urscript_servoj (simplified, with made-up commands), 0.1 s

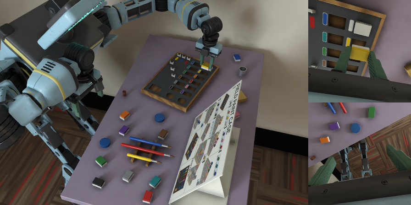R joints 147 39 -82 127 -59 96 -89, 341 -132 234, 0 0 -100, 0 -100 0, 110. L joints 135 67 -106 88 -84 87 -69, 523 469 77, 0 0 -100, 100 1 0, 37. Torso joints 355. Base. Camera 974 -687 1060, -38 59 -71, 84 54 -1
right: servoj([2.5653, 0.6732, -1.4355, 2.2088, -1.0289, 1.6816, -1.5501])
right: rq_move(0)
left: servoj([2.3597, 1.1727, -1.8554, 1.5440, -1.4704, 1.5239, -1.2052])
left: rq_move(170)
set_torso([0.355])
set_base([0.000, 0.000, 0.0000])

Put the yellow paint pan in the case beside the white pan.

right: servoj([2.5638, 0.6733, -1.4369, 2.2101, -1.0309, 1.6806, -1.5496])
left: servoj([2.3496, 1.1797, -1.8975, 1.5579, -1.4703, 1.4750, -1.2113])
left: rq_move(255)
